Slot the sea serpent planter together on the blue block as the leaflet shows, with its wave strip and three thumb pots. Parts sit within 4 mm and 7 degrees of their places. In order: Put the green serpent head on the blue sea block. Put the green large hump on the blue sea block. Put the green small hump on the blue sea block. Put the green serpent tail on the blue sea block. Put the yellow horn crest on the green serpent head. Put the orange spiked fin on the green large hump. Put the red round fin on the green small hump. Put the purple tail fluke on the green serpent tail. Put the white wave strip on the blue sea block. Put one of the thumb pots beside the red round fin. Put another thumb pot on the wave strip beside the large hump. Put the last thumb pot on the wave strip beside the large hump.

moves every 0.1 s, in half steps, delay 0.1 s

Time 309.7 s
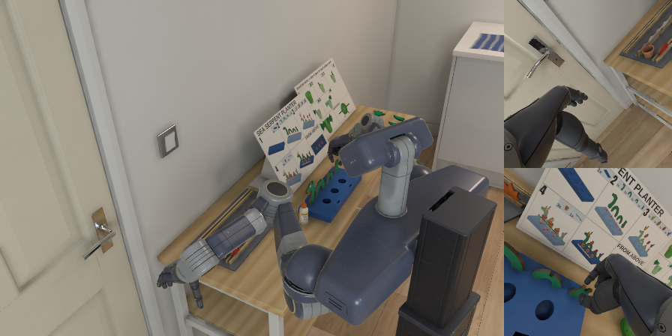C533 R570758656493600502419493558010t515529625i515565626m507543574r490540566l478539559e619722569 L441735465500600500568500427096t515512623i521394624m504394625r487393622l472396602e501692502

R466446466502498496500
R445452444504500495500
R431460436507500495500
R422470436508498493500e504502497
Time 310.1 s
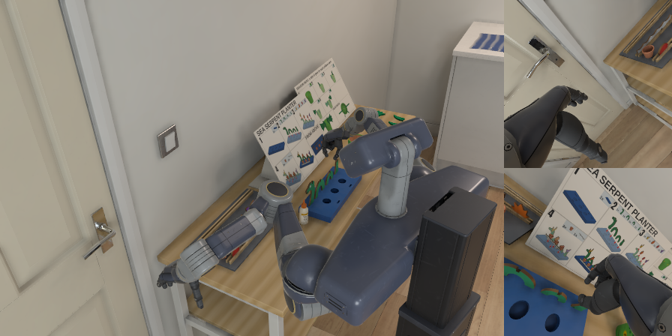C533 R560748646497600506419494558011t515529625i515565626m507543574r490540566l478539559e623722568 L441735465500600500568500427096t515512623i521394624m504394625r487393622l472396602e501692502

R417482437509498491500e490496506
R412490439510498489500e480498508
R413496436509496491500e474496512
R418498431506496492500e475496510
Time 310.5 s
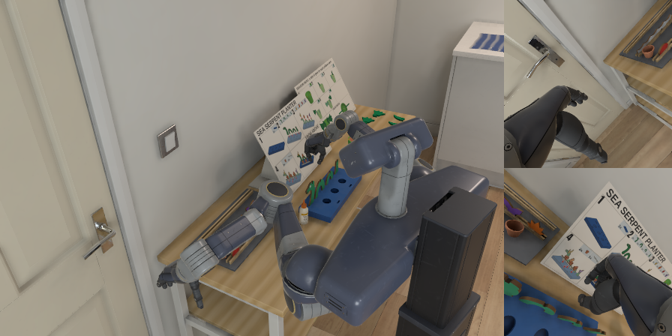C533 R541746632504599513417496556011t515529625i515565626m507543574r490540566l478539559e620722569 L440735465500600500568500427096t515512623i521394624m504394625r487393622l472396602e501692502

R427498427505498494500e472496511
R429498421504500495500e471498510
R433498418504500495500e466498510
R433498418504498495500e461496512
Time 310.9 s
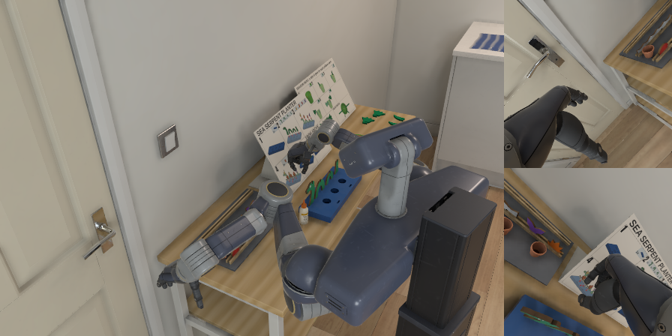C533 R526746616508598517417497555011t515529625i515565626m507543574r490540566l478539559e614721571 L441735465500600500568500427096t515512623i521394624m504394625r487393622l472396602e501692502

R433498418504498497500e454492513
R433498418504500497500e445490513
R432498420504500497500e437490511
R433500418503498495500e430486511
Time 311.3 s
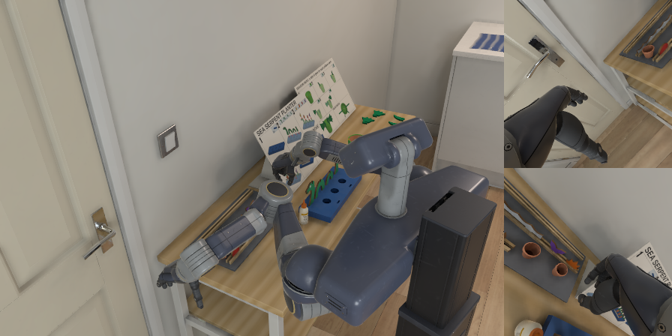C533 R511746598510598520416498554011t515529625i515565626m507543574r490540566l478539559e603719574 L440735465500600500568500427096t515512623i521394624m504394625r487393622l472396602e501692502

R433500418503498495500
R433504418504500497500
R433516423505500498500
R436530427504498495500e418498489
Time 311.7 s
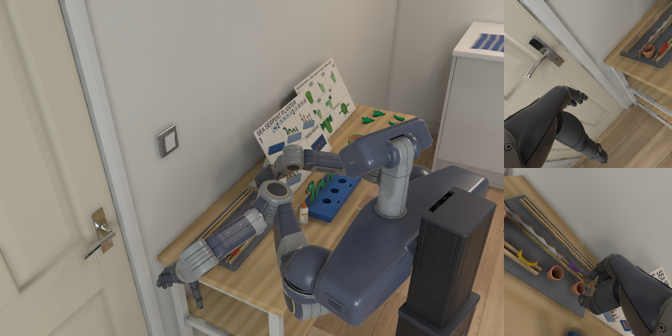C533 R496747581513597523416499554011t515529625i515565626m507543574r490540566l478539559e585718574 L440735465500600500568500427096t515512623i521394624m504394625r487393622l472396602e501692502

R439542433504498495500e423500485
R446546442504500495500
R457544455504500497500
R471530468503498499500
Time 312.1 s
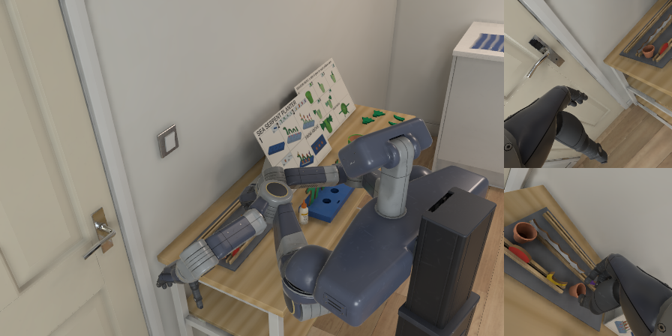C533 R484757568516595526416500553011t515529625i515565626m507543574r490540566l478539559e571719570 L440735465500600500568500427096t515512623i521394624m504394625r487393622l472396602e501692502

R485516481
hold
R502500496500500500500
hold
hold
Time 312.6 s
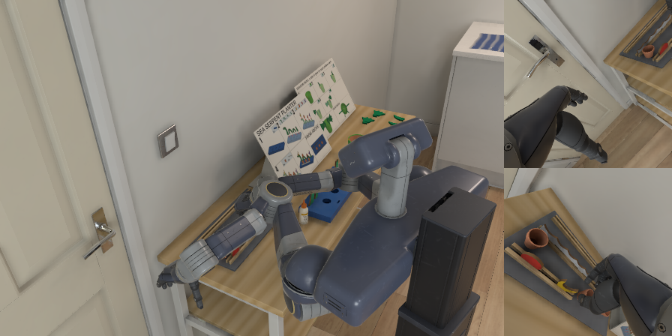C533 R482759566516595526415500553011t515529625i515565626m507543574r490540566l478539559e568720569 L440735465500600500568500427096t515512623i521394624m504394625r487393622l472396602e501692502

hold
hold
R502500501
hold
R502500501
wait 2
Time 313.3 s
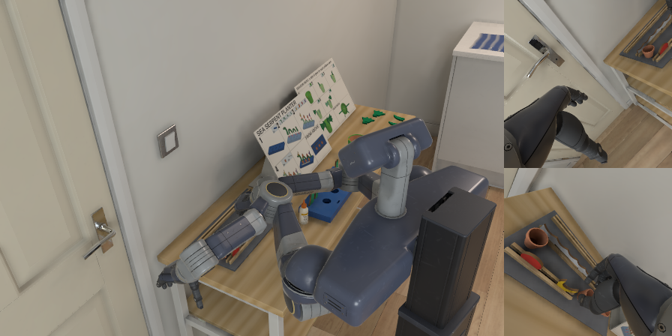C533 R482760566516595526415500553011t515529625i515565626m507543574r490540566l478539559e568720569 L440735465500600500568500427096t515512623i521394624m504394625r487393622l472396602e501692502

R503516499
R501534498
R501544498
R501544498e504518495
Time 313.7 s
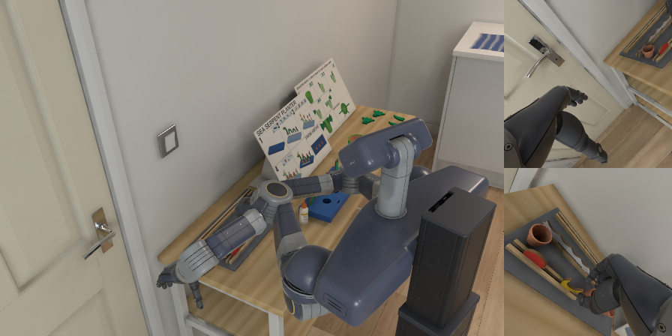C533 R482766566517595526415500553011t515529625i515565626m507543574r490540566l478539559e569724568 L440735465500600500568500427096t515512623i521394624m504394625r487393622l472396602e501692502

R503538499e504512497
R503528499
R502514496
R501502498
